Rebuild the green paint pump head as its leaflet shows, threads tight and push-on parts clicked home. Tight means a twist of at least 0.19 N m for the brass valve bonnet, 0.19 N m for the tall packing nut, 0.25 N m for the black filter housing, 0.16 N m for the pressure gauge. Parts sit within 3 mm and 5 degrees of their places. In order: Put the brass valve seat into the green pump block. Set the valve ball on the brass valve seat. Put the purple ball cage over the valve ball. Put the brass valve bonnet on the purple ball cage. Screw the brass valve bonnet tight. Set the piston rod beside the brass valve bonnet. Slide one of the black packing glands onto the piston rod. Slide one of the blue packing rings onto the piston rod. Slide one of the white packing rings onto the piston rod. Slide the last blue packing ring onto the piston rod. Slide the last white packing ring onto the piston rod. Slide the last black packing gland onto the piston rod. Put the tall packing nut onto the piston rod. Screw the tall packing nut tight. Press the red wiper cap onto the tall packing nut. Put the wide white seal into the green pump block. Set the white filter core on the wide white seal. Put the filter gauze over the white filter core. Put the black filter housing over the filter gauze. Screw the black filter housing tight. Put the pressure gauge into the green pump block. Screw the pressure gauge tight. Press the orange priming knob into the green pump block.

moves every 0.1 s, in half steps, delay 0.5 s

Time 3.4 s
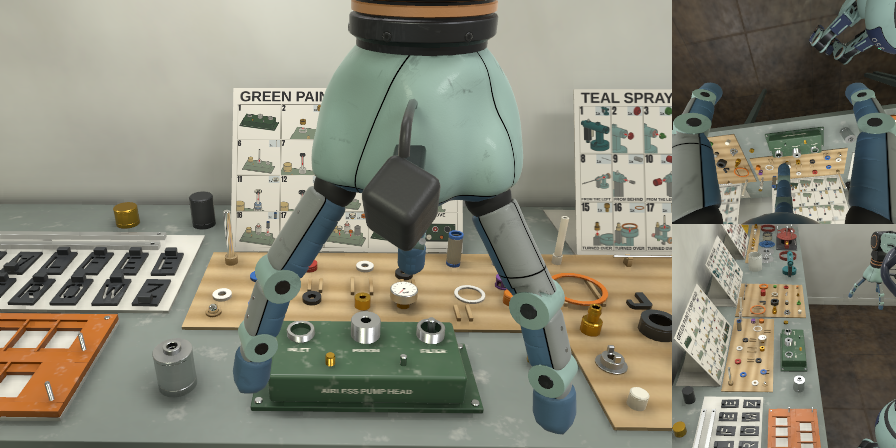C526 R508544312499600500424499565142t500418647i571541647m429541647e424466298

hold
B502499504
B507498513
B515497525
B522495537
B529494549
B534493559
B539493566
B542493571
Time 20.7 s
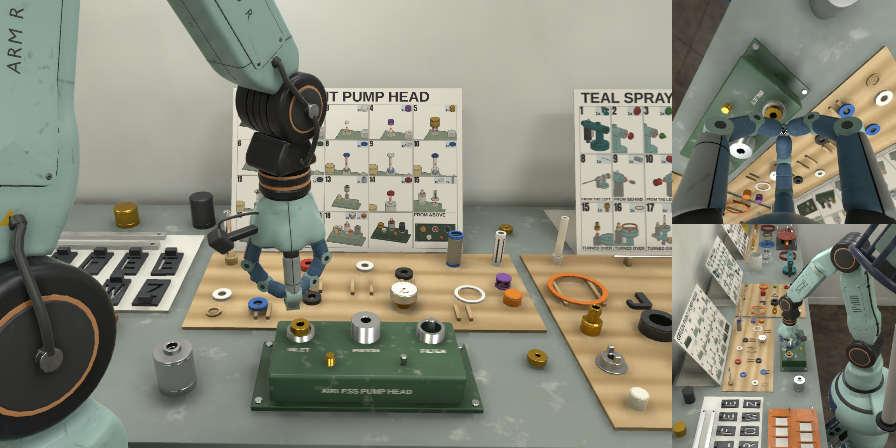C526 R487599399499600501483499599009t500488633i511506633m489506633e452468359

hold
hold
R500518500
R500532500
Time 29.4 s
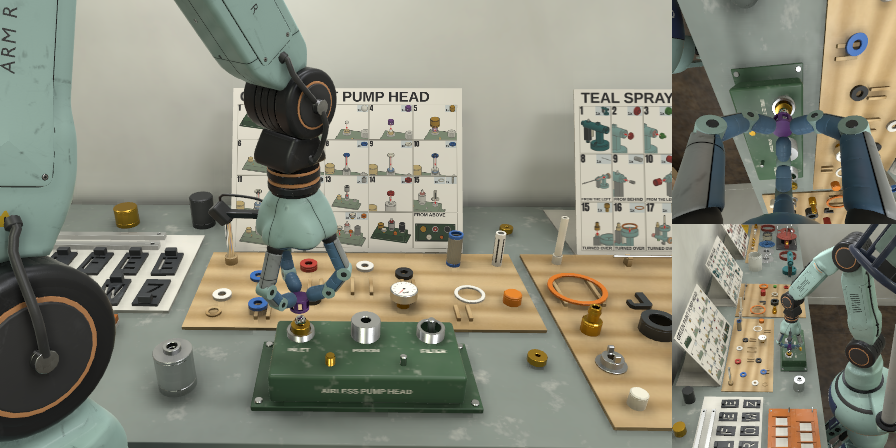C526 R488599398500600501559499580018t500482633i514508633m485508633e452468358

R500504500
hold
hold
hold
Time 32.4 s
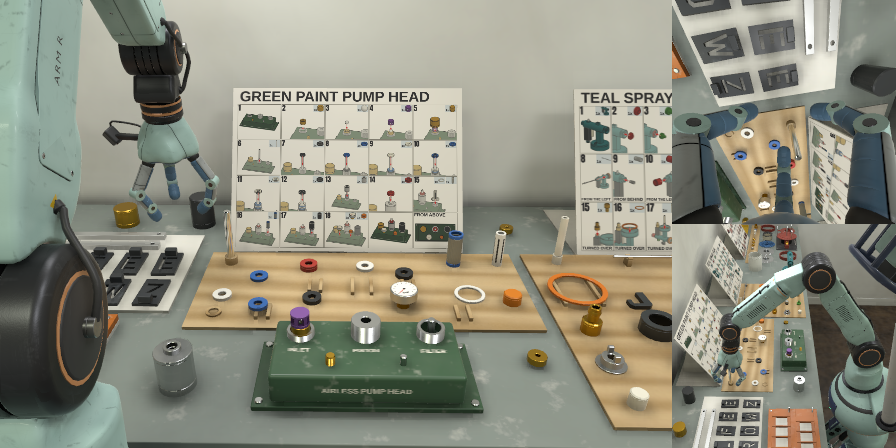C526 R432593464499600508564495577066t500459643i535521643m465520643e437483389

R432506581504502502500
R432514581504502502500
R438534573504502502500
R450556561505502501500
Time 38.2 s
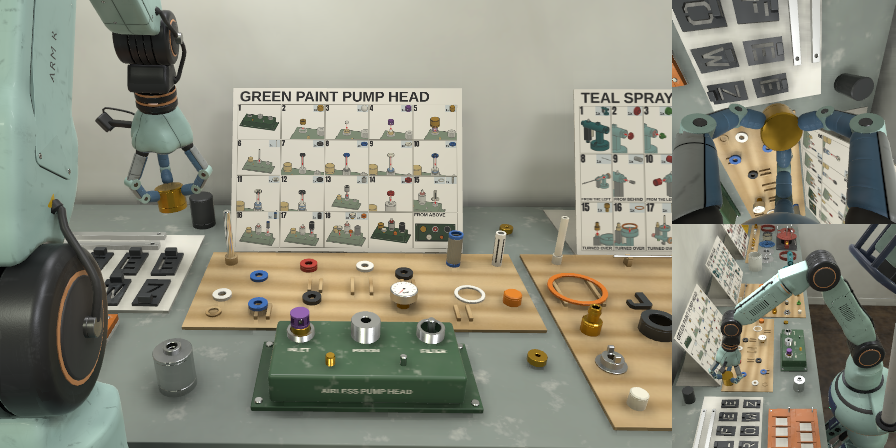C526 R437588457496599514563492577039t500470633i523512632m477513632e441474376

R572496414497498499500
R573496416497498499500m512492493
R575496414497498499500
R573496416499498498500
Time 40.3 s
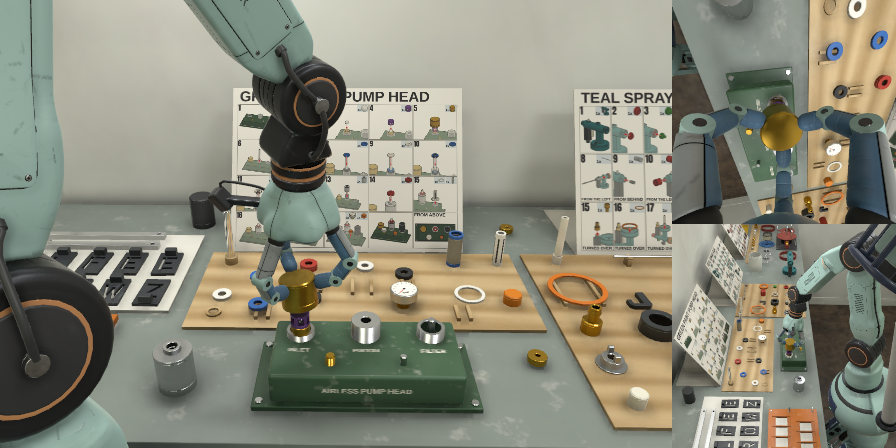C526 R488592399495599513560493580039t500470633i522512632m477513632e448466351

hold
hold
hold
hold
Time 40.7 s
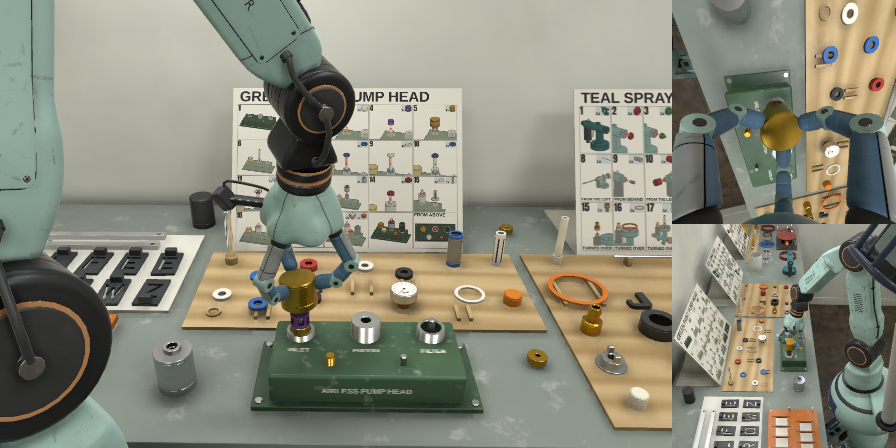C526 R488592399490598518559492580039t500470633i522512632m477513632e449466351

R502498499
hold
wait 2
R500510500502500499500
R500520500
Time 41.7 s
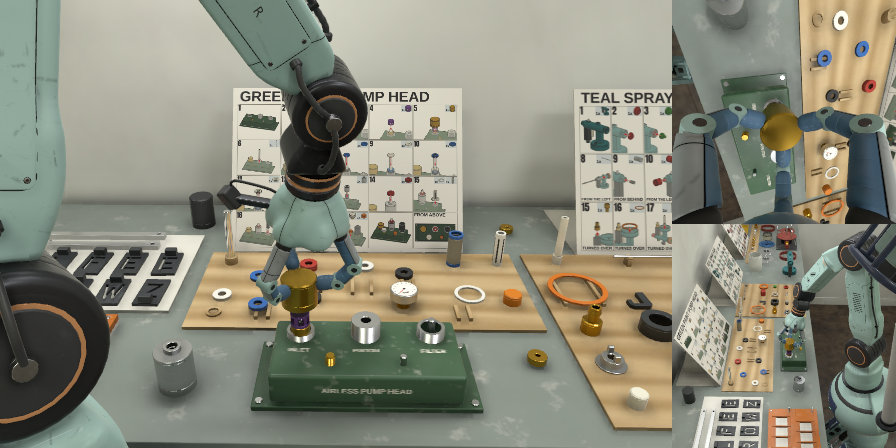C526 R488593399486597522560490580039t500470633i522512632m477512633e451466352

R500530500
R500522500500502500500
R500510500500516500500
R499502498500530500500
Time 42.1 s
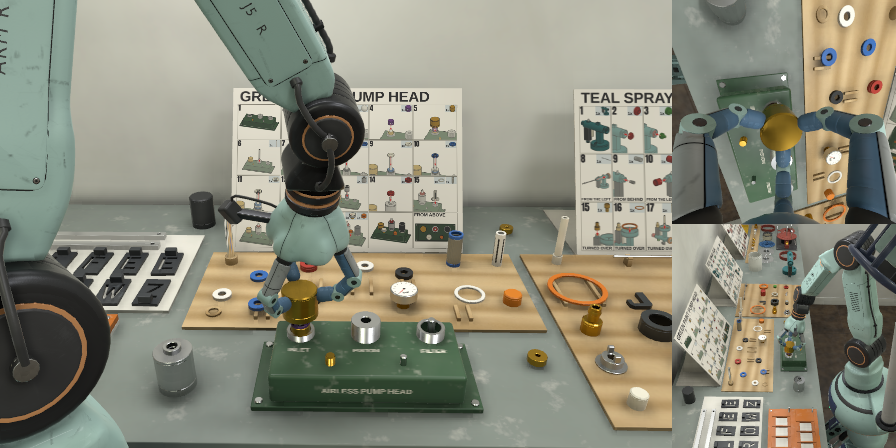C526 R488597399486597522560490579039t500470633i522512632m477512633e453467354

R499500498502536499500
R501500497500534500500
R499500498500522500500
hold
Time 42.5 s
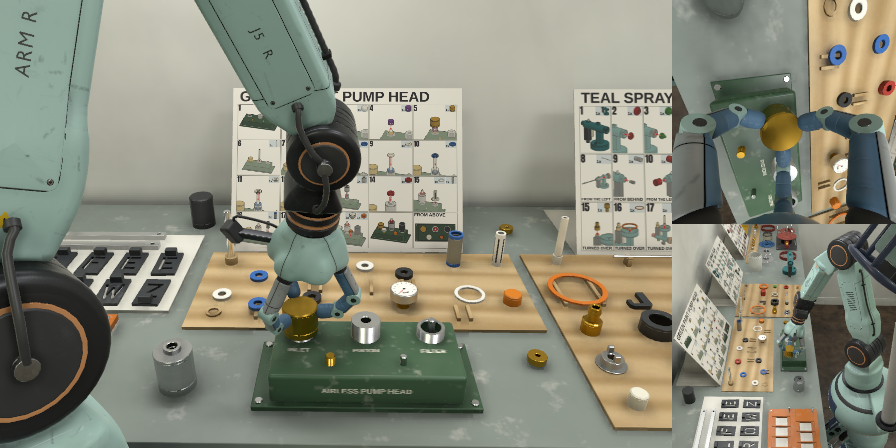C526 R488603399487597523564490576039t500470633i522512632m477512633e458469358

hold
R500500500t500507496i492495496m509494495
Rt500502499i497498499m503498499
R500498500t500499501i501501500m499501500
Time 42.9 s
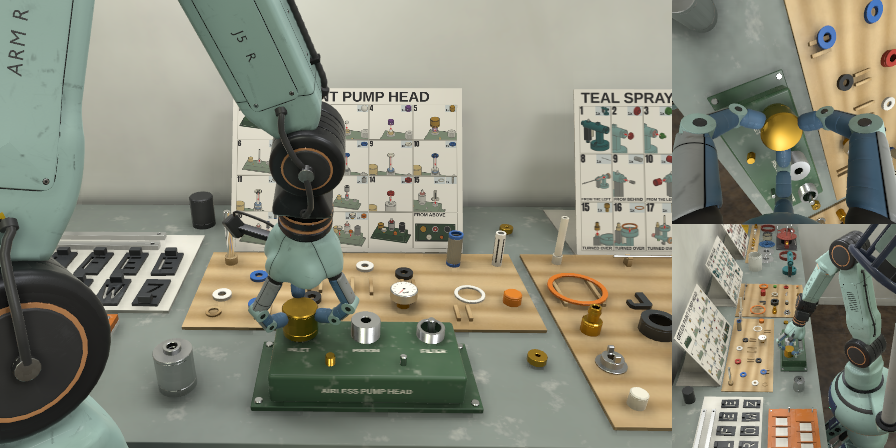C526 R488603399493596526579490560039t500470633i522512633m477513633e456468357

R499496498497500499500t500497504i503502500m497502500
R497496499485500497500t500494507i504503500m496502500
R497494502473500493500t500496505
R497492502467500491500t500501500
R498490501470500492500t500504496
R502494499480500493500
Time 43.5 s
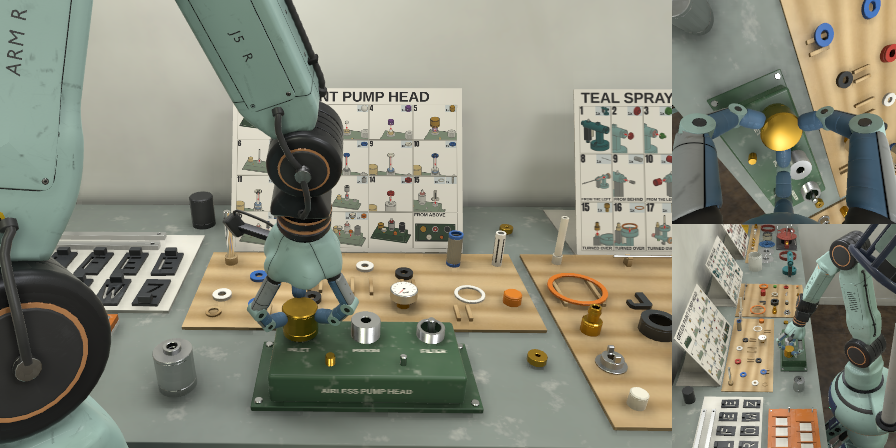C526 R488603399493596525580490560041t500469634i523513633m476514633e455468357

Rt500500498i504502503m498502502
Rt500498500
Rt500498500
hold
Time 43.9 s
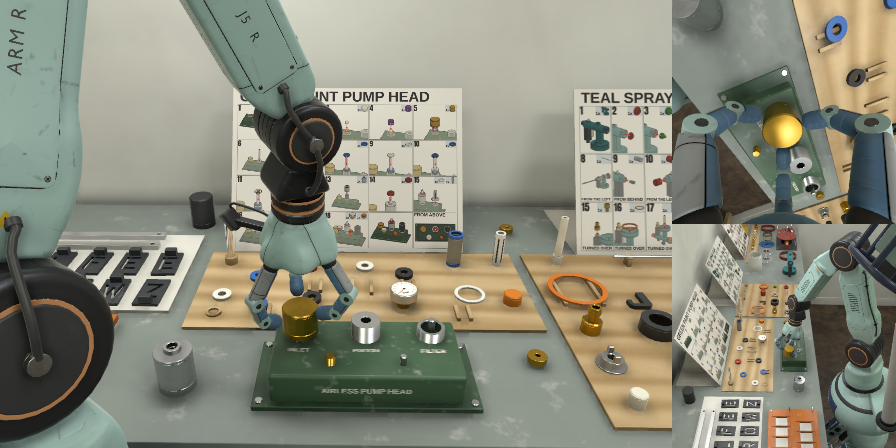C526 R488601399498600506579498561048t500466638i526515633m472515634e453468359

hold
hold
Rt500502498i499500500m501500500
R500498500t500504497i495497498m505498498
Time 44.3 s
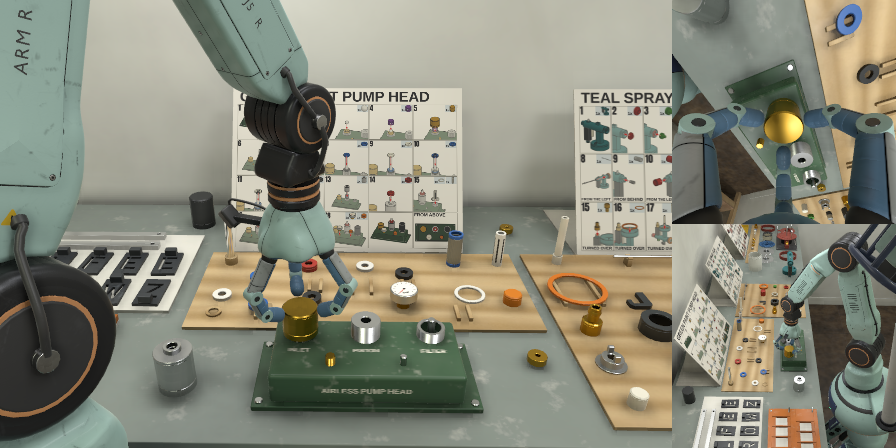C526 R488601398500600500579500561052t500467636i530517636m470517635e453468359

Rt500501498i499500499m501500499
R500496500t500503498i495497498m505497498
R500494500t500506498i492495497m508495497
R500494500t500509496i488493494m512493494
R501496502t500497501i503502499m497502499
R504496502m493504501
R506498503
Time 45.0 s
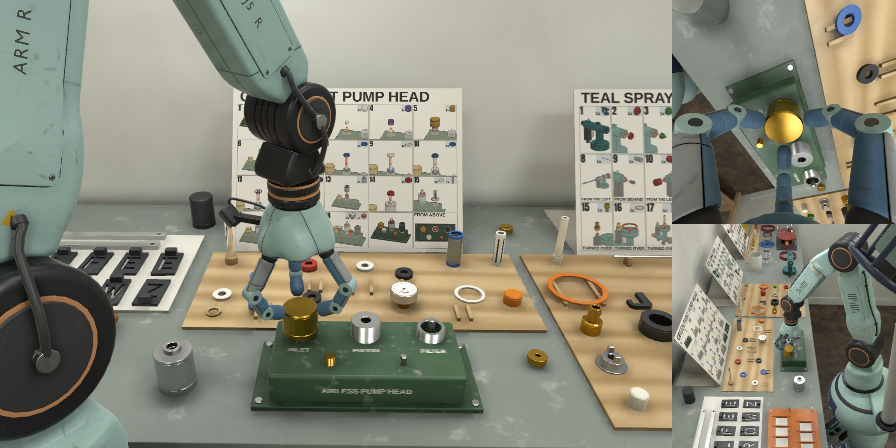C526 R488601398500600500579500561047t500469633i527516635m473516634e453468359

R507502505
R505506504
R502510503
R500512500
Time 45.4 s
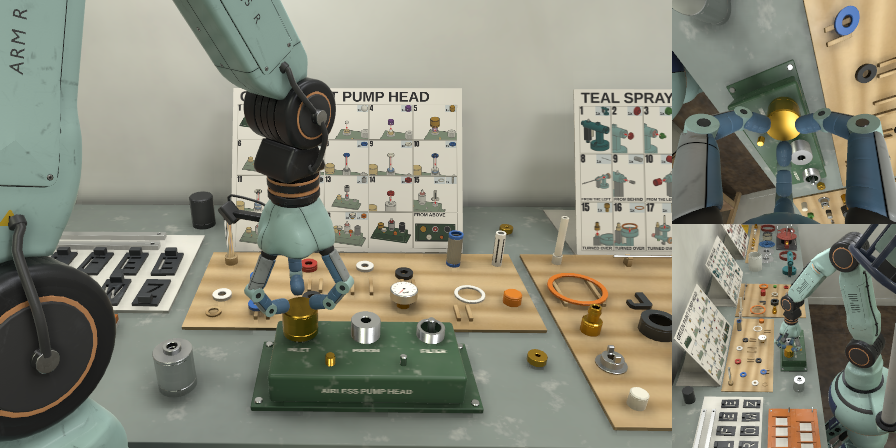C526 R488600398500600500579500561035t500473631i521512631m479512631e452468358

R500510500
hold
R503506501500500500500
Rt500499503
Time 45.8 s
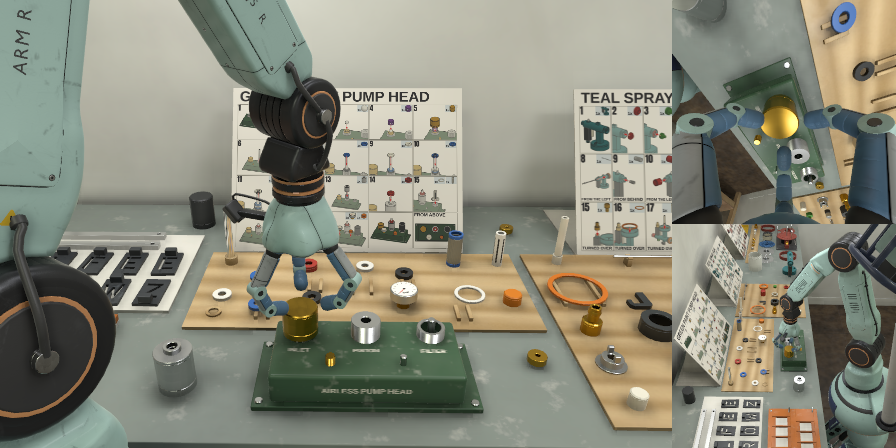C526 R489600399500600500579500561048t500468633i528516633m473516633e453468359

Rt500499503
R500506504
R499506522t500498503
R497506539t500498504
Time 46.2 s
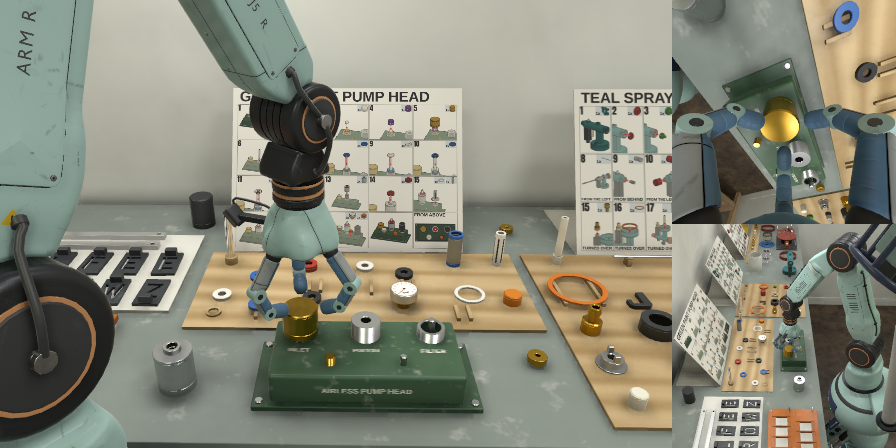C526 R489601399500600500579500561047t500469631i528516633m472516633e454469360

R510508545
R527508538
R542508520t500499504
R547508501t500499504
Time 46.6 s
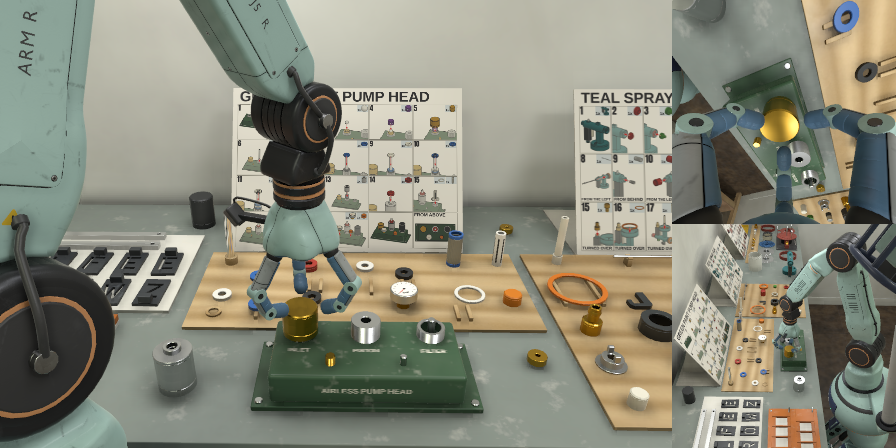C526 R489601400499600500579501561048t500468631i528516633m472516633e454469361

R539508480
R525508464
R505508458
R485506458
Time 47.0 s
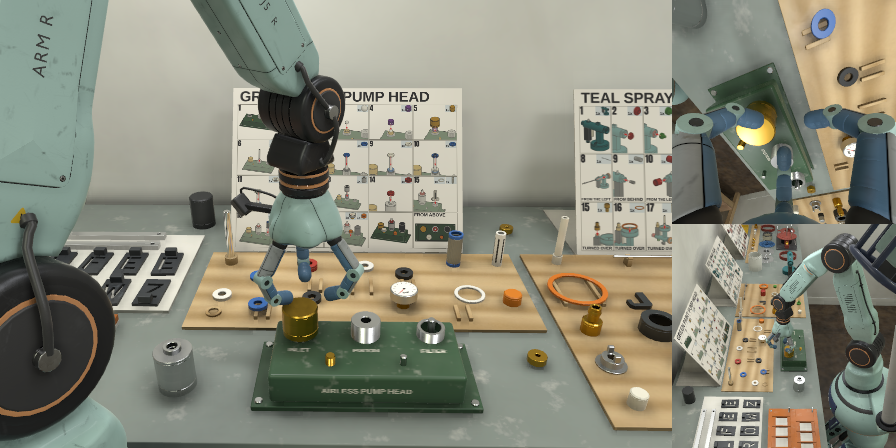C526 R491601407499600499579501561048t500468632i528516633m472516633e456471365

R467506471
R455506487t500494504
R457506509t500493504
R466506529t500492504
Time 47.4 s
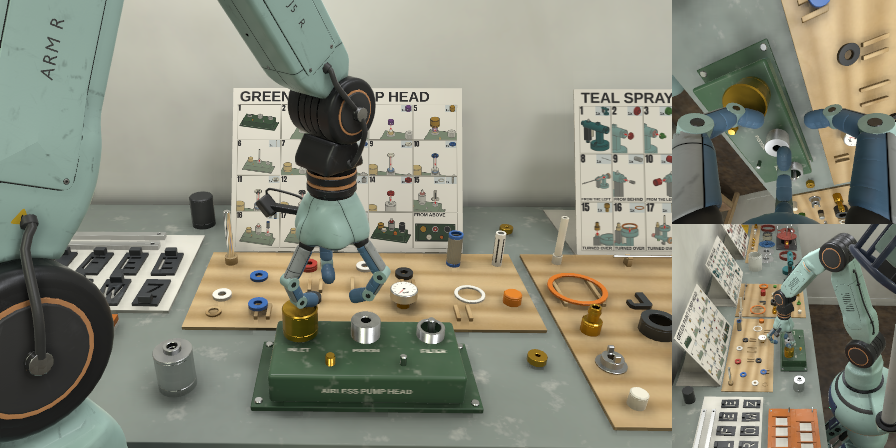C526 R499601404499600500579501561048t500469633i528516633m472516633e460471365

R482508541t500492504
R503508545
R522506538t500493503
R536508525t500495503
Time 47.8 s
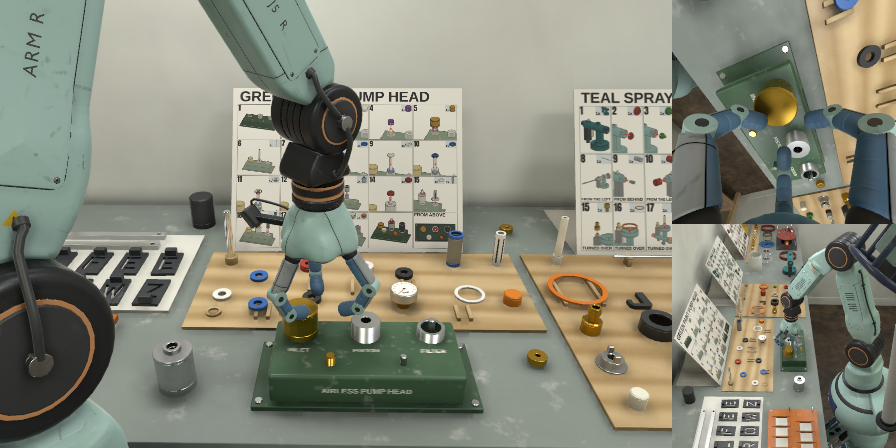C526 R493601398500600500579500561045t500472632i528516633m472516633e456469361

R541508504
R541508483t500500503
R528508465t500501502
R511506455t500501503
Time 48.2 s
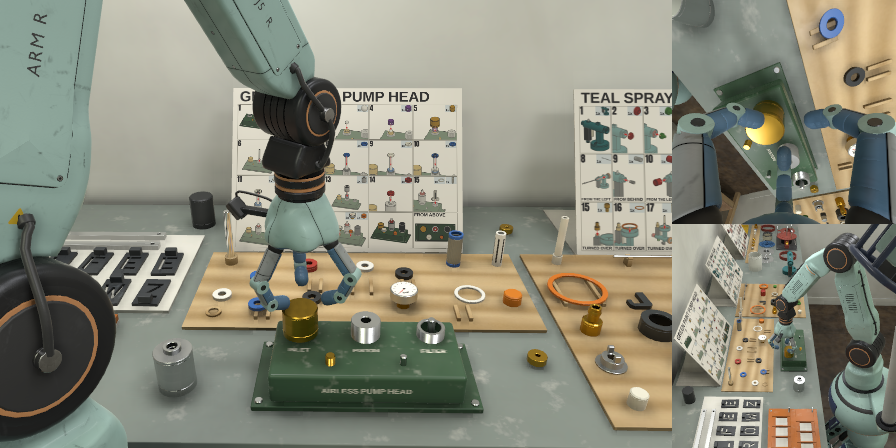C526 R490601406500600499579501562049t500466633i528516633m472516633e456471365

R489506458
R471506466t500499503
R459506485
R454506504
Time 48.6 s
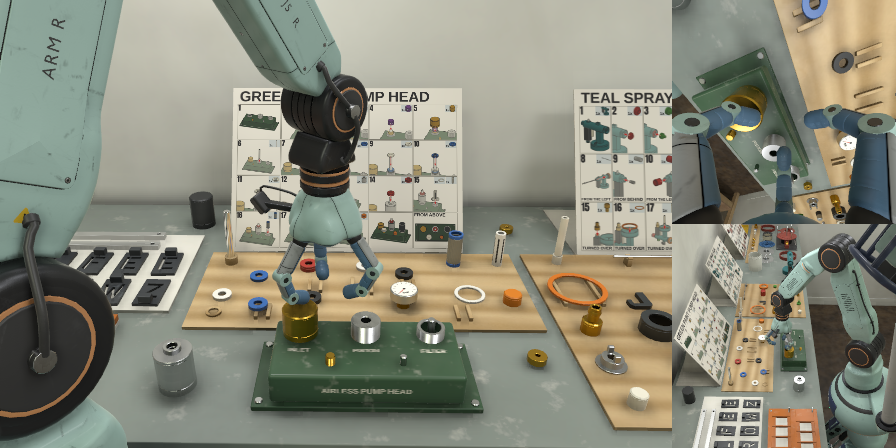C526 R498601406499600500579501561050t500465633i528516633m472516633e460471365

R464506526t500494503
R477508539t500494503
R498508545
R519506540t500495503
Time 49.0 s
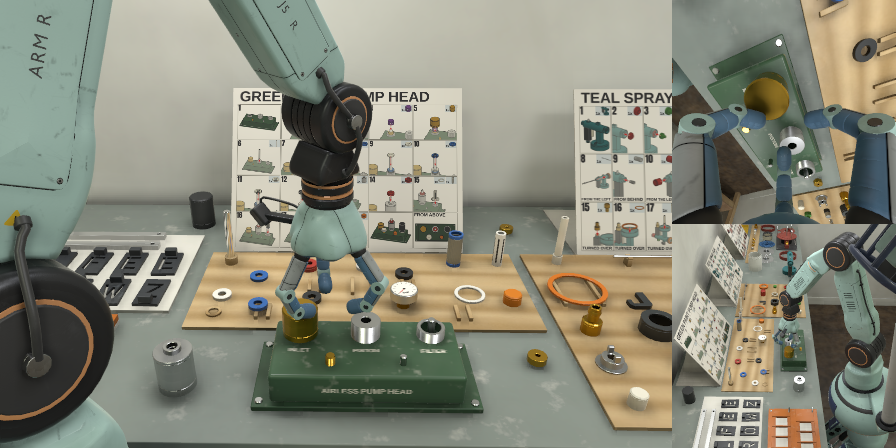C526 R496601398500600500579500561046t500471633i528516633m472516633e457470362

R534506526t500496503
R543508510
R541508487t500499502
R533508469t500500502
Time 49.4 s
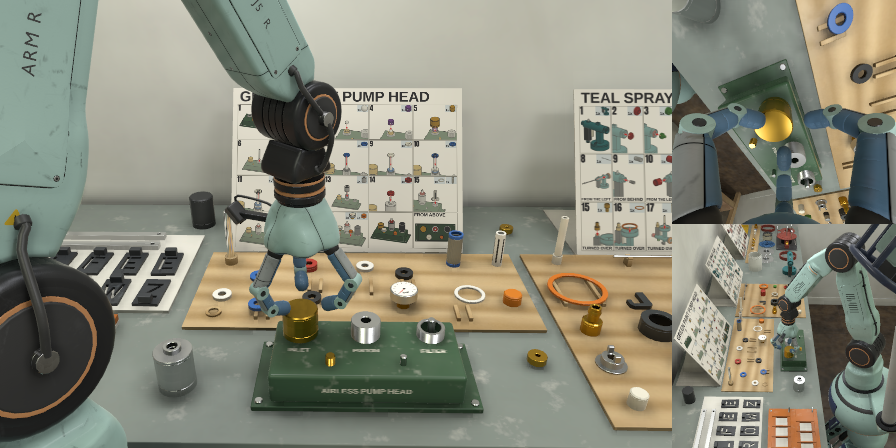C526 R489601402500600500579500562047t500469633i528516633m472516633e455469362

R514506457t500500502
R493506453
R473506465t500499502
R458506480
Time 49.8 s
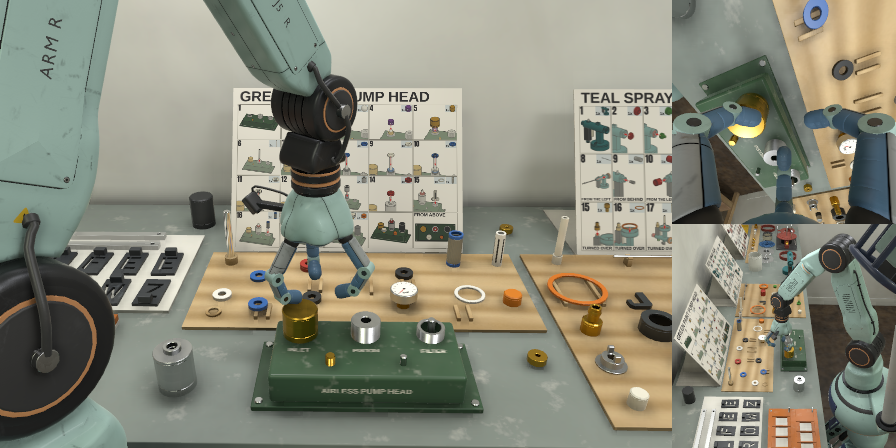C526 R496601407499600499579501561050t500465633i528516633m472516633e459472366

R455506503
R459506521
R476506535t500495503
R493506543
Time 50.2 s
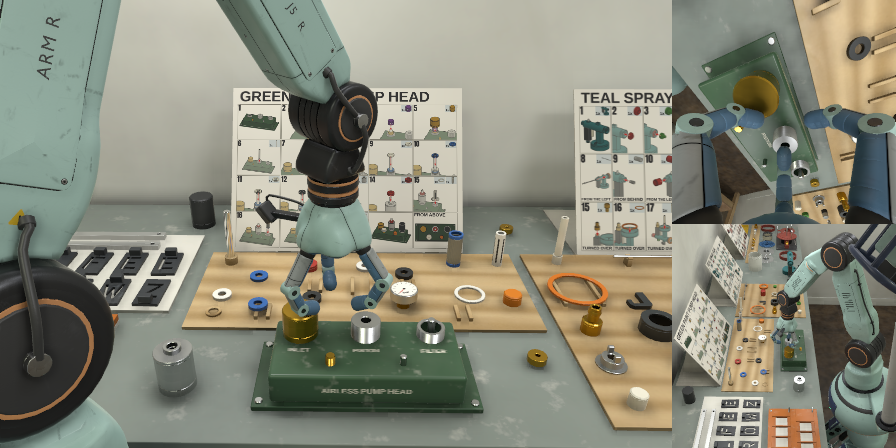C526 R498601400499600500579500561047t500469633i528516633m472516633e459471363

R515506542
R533506532
R541508511
R543508491t500500502
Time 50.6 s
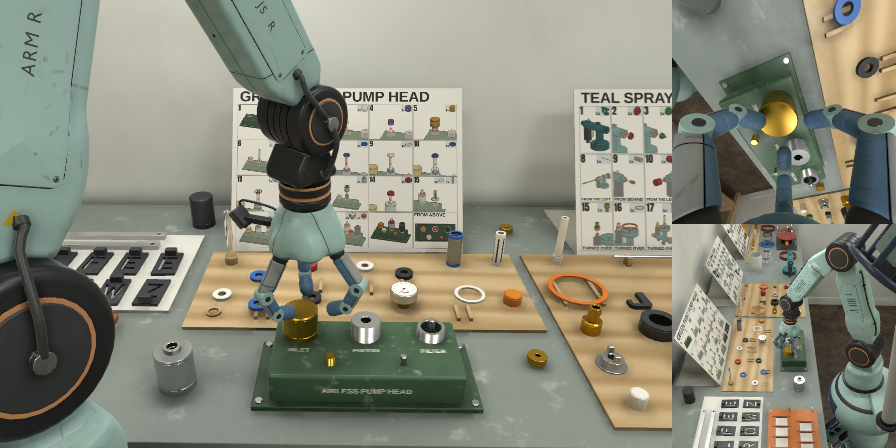C526 R490602400500600500579500561046t500470632i528516633m472516633e455469361

R534508471t500501502
R518506459
R495506456
R478506462t500499502
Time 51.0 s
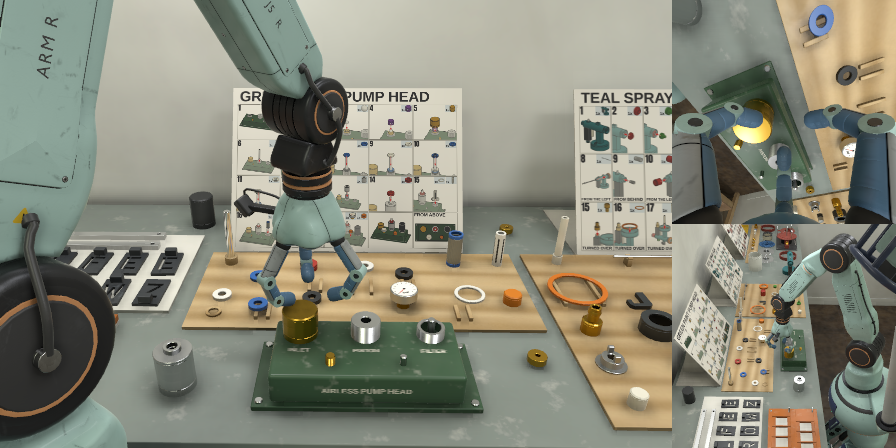C526 R493602408499600499579501562049t500466633i528516633m472516633e458472366

R463506476t500497503
R457506493
R469506499t500495503
Rt500494503
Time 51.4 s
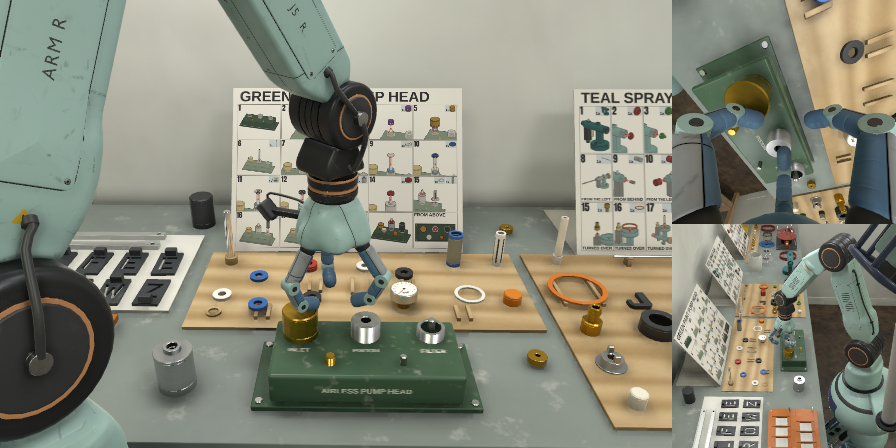C526 R499602402499600500579501561047t500470632i528516633m472516633e459471364

Rt500493503
hold
R496504500t500491506i502501503m498501503
R495496499t500490507
